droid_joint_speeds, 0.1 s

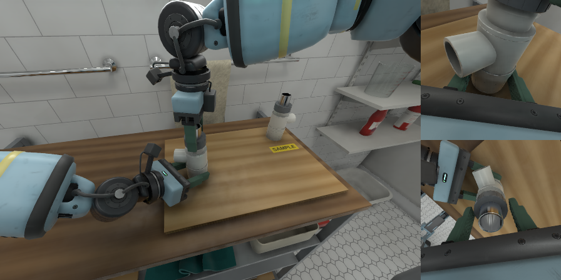R joints 164 13 -119 84 -49 79 169, 529 -54 148, 0 0 -100, 93 -37 0, 60. L joints 143 25 -128 118 -20 -28 -55, 529 -51 35, 48 -81 -34, -86 -51 -1, 57. Torso joints 298. Base. Camera 231 -20 371, 77 -18 -61, -23 -97 0

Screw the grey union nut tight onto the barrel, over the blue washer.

[-0.05, 0.02, 0.04, -0.03, -0.01, 0.04, -0.17, 0.40, 0.00, 0.00, 0.00, 0.00, 0.00, 0.00, 0.00, 0.57, 0.000, 0.000, 0.000, 0.00]
